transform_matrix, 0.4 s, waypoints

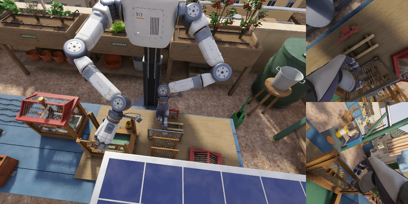R 711 -115 222, 14 -43 -89, 99 -2 16, 26, tips 15 26 125, 24 68 126, 6 67 125, -10 40 65, -22 39 58. L 507 168 96, 95 14 -27, 27 3 96, 31, tips 15 -24 124, 24 -70 125, 6 -70 125, -10 -40 66, -21 -39 60. Base. Camera 939 132 923, -59 -6 -81, -14 99 3
right matrix: 0.083 0.987 0.139 0.711 0.902 -0.015 -0.431 -0.115 -0.423 0.161 -0.891 0.222; gripper: 0.026; thumb: 0.015 0.026 0.125; index: 0.024 0.068 0.126; middle: 0.006 0.067 0.125; ring: -0.010 0.040 0.065; little: -0.022 0.039 0.058
left matrix: -0.144 0.266 0.953 0.507 0.990 0.033 0.140 0.168 0.005 0.963 -0.268 0.096; gripper: 0.031; thumb: 0.015 -0.024 0.124; index: 0.024 -0.070 0.125; middle: 0.006 -0.070 0.125; ring: -0.010 -0.040 0.066; little: -0.021 -0.039 0.060
base: 0.000 0.000 0.000

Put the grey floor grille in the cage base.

right matrix: 0.083 0.987 0.139 0.711 0.902 -0.016 -0.431 -0.115 -0.423 0.161 -0.891 0.222; gripper: 0.027; index: 0.024 0.068 0.125; middle: 0.006 0.068 0.125; ring: -0.010 0.040 0.066; little: -0.021 0.039 0.059
left matrix: -0.144 0.266 0.953 0.520 0.990 0.034 0.140 0.170 0.005 0.963 -0.268 0.089; gripper: 0.022; thumb: 0.015 -0.028 0.124; index: 0.024 -0.065 0.125; middle: 0.006 -0.065 0.125; little: -0.021 -0.039 0.059
